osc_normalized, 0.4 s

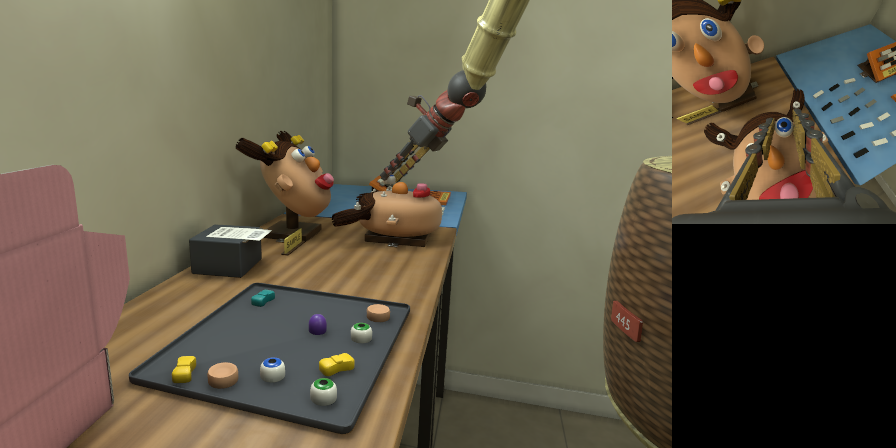R 436 -691 164, 53 -43 -73, -62 -78 1, 30. Camera 533 557 360, 3 -97 -26, -100 -4 0

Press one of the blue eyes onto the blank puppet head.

[-0.003, -0.003, -0.061, 0.000, 0.000, 0.000, 0.69]
